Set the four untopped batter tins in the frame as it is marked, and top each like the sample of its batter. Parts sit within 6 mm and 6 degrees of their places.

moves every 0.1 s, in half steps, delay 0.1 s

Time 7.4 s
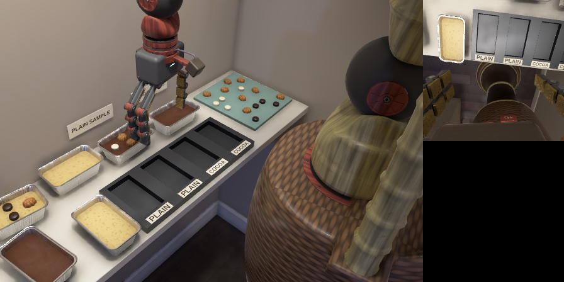C539 R479630425500600500551500586132e538477400

B508468461
B510460451
B509461452
B507470465
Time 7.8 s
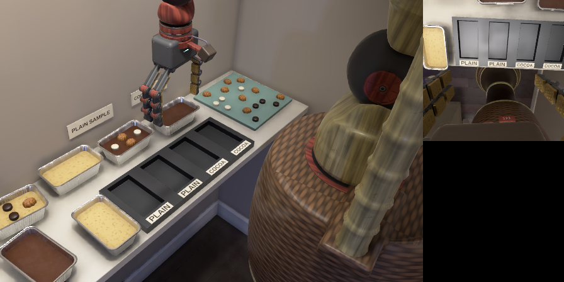C539 R487630445500600500559500581132e543477415

B503486484
R497494477503498500500
hold
R496498493
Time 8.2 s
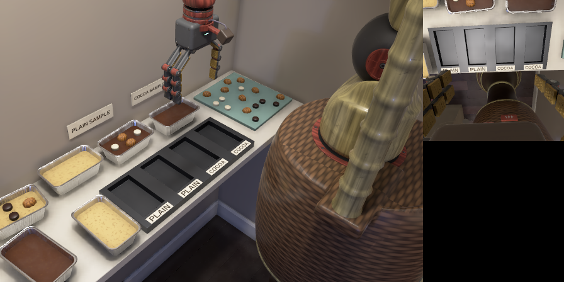C539 R495630459500600499563501577132e548477423

hold
hold
hold
hold
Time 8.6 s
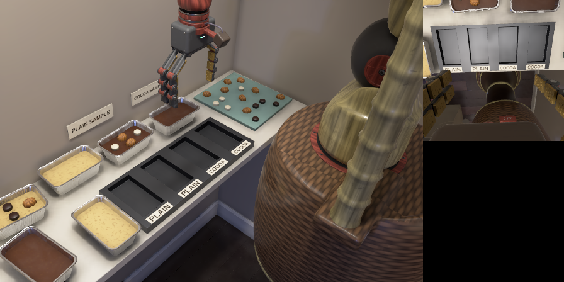C539 R494630458500600500563500578132e548477424

hold
hold
R499500499500498500469
R484510498500488500500
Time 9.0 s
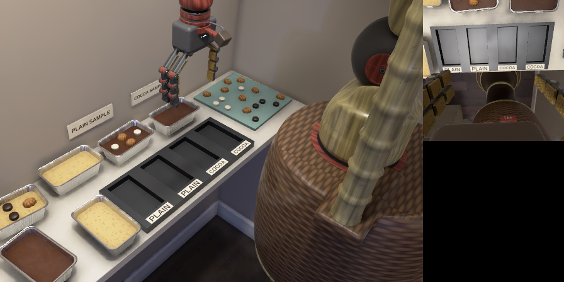C539 R494630457500600500563500578132e548477423

R463522494500476500500
R435540488500458500500
R411554480500444500500
R400562477499436501500
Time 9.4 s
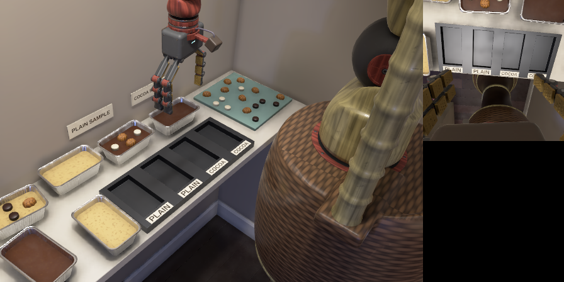C539 R486635456501600500549499587127e540481426

R396564476500434503500
R397564475500434503500
R398564476500434503500
R397564477499432504500
